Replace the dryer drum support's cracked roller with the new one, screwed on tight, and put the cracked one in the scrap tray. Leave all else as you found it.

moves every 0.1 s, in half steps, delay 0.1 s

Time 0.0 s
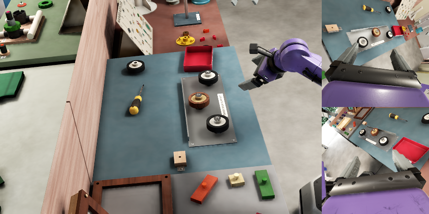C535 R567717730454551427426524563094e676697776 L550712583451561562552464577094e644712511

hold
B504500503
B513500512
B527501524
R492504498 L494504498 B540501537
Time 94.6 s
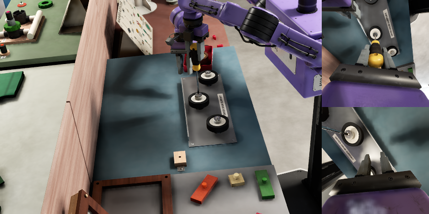C535 R501760670498594466410513541030e551689754 L512727642500600500583500444035e557665572

L499504498499544498500
L499504498499588498500
L500504500500624500500
L500504500500632500500
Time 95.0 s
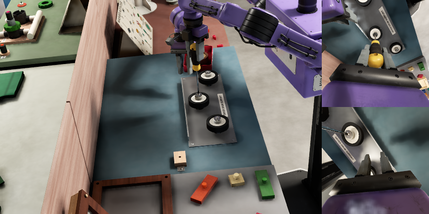C535 R501760670498594466410513541030e551689754 L512727642500600500563500422035e556665571

L500504500500632500500
L500502500500622500500
L500496500500574500500
L500490500500512500500
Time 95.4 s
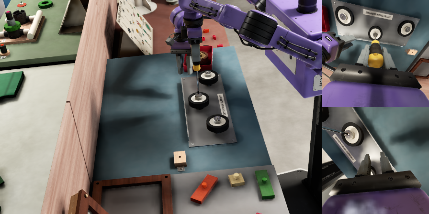C535 R501760670498594466410513541030e551689754 L512727642499600500493500400035e556666571

L499488498500442500500
L500490500500396500500e508488507
L502496499500370500500
L502498499500362500500
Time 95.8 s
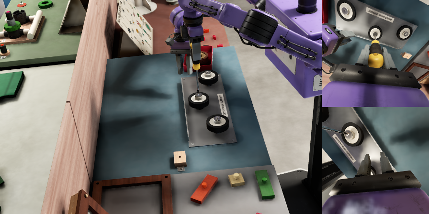C535 R501760670498594466410513541030e551689754 L512725642499600500525500403035e556666571

L500498500500362500500
L500500500500362500500
L500500500500362500500
L500498500500360500500
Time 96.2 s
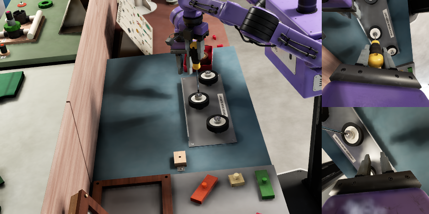C535 R501760670498594466410513541030e551689754 L512725642500600499588500453035e557664572

L502498499500360500500e507488505
L502498499500360500500
L502500499498360501500
L500500500500360500500
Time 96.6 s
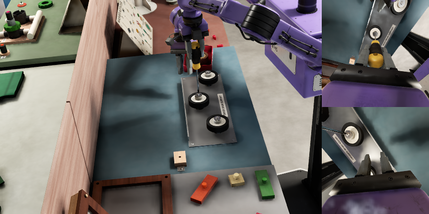C535 R501760670498594466410513541030e551689754 L512725642501600499594499533035e558663573

L500498500500360500500
L500498500500360500500
L500498500498360501500e510488506
L500500500498360501500
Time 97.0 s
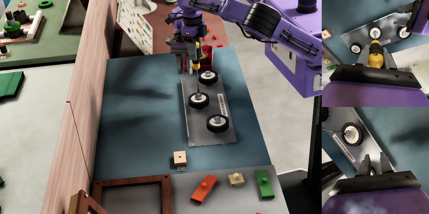C535 R501760670498594466410513541030e551689754 L512725642501600500539500592035e558662573

L500498500500362500500
L500500500500362500500e511486508
L500498500500362500500
L502500499500360500500
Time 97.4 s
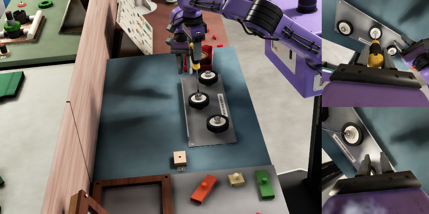C535 R501760670498594466410513541030e551689754 L512725642501600501459500591035e560660574

L502498499500360500500
L502500499500364500500
L500506500500390500500
L500514500500424500500
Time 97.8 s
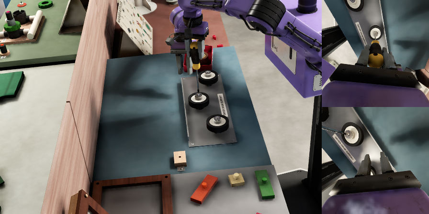C535 R501760670498594466410513541030e551689754 L512725642500600501405500532035e562658576

L500512500500472500500
L500508500500514500500e501500502
L500502500500562500500
L500502500500600500500
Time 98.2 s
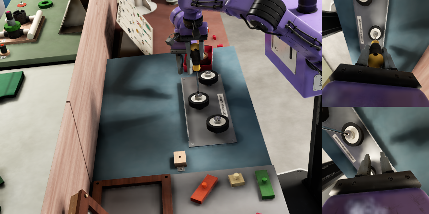C535 R501760670498594466410513541030e551689754 L512727642500600501401500517035e562657576

L500504500500624500500
L501504497500632500500
L501504497500634500500
L501504497500636500500
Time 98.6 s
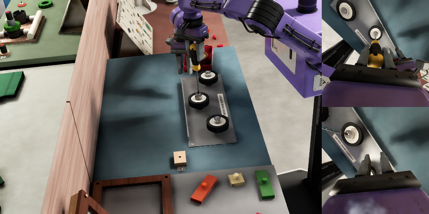C535 R501760670498594466410513541030e551689754 L512727642500600501435500576035e561659575

L500504500499636498500
L499504498499636498500e492510498
L499504498499634498500
L501504497500634500500
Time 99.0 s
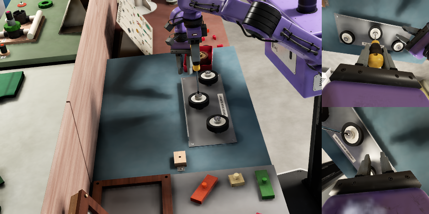C535 R501760670498594466410513541030e551689754 L512727642501600500509500600035e559662574

L501504497500634500500
L501504497500636500500
L499504498499636498500
L499504498499628498500
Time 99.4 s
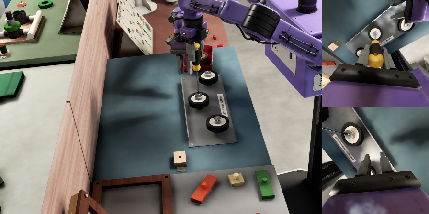C535 R501760670498594466410513541030e551689754 L512727642500600500577500564035e558663573

L499504498500590500500
L502504499500548500500
hold
hold
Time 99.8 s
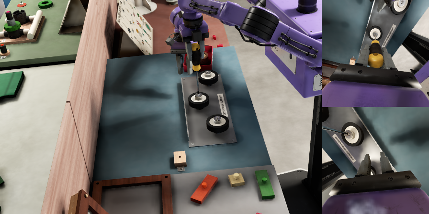C535 R501760670498594466410513541030e551689754 L512727642500600500598500521035e557664572

hold
L500504500499546498500
L499504498500590500500e500500500
L499504498500626500500
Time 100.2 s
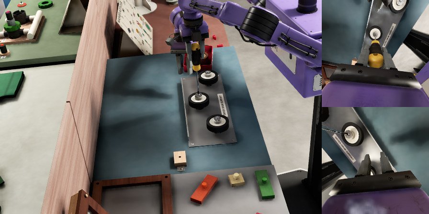C535 R501760670498594466410513541030e551689754 L512727642500600499600500509035e557664572

L499504498500634500500
L500504500498636501500
L500504500500636500500
L500504500500634500500
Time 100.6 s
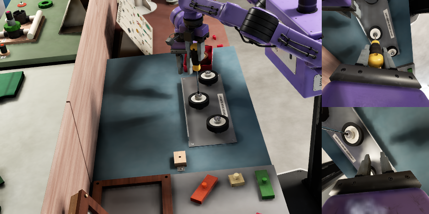C535 R501760670498594466410513541030e551689754 L512727642499600499577500437035e556665571

L499504498500634500500
L500504500500634500500
L500502500500626500500
L500496500500576500500
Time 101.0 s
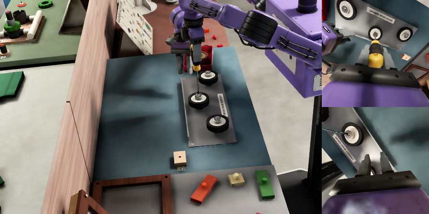C535 R501760670498594466410513541030e551689754 L512727642499600500510500401035e556666570

L500490500500514500500
L499488498500442500500e507490505
L500490500500396500500e508488507
R502500499 L502496499500370500500e507490508
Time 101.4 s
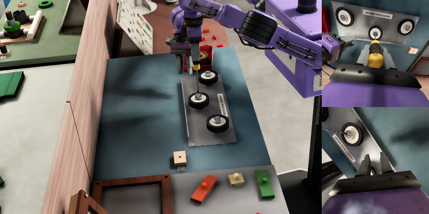C535 R501760670498594466410513541030e551689754 L512726642499600500506500400035e556666570

L500498500500362500500
L499498498500362500500
L500500500500360500500
L502498499500362500500
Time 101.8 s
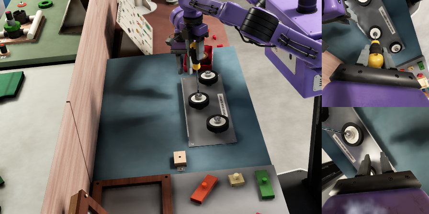C535 R501760670498594466410513541030e551689754 L512725642500600499576500436035e557665572

L502500499500360500500e506490506
L500498500501362502500
L500500500501360502500
L500498500500360500500
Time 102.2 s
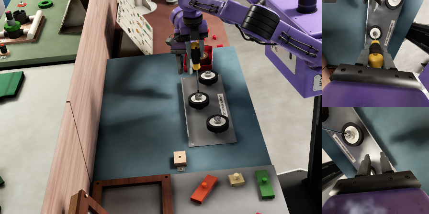C535 R501760670498594466410513541030e551689754 L512725642500600499599500513035e557663572

L502500499500360500500
L500498500500360500500
L502500499500362500500e508488507
L500498500500360500500
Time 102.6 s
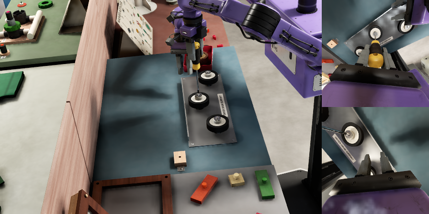C535 R501760670498594466410513541030e551689754 L512725642501600500557500582035e558662573

L502498499500360500500
L500498500500360500500
L500500500500362500500
L500500500500362500500
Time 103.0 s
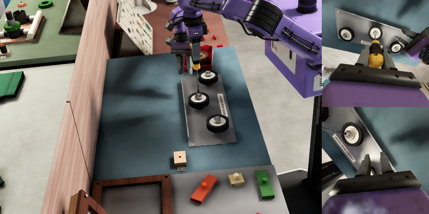C535 R501760670498594466410513541030e551689754 L512725642501600500479500598035e560660574

L501500502500360500500e514484513
L500498500500360500500
L502500499499364498500
L502506499500390500500
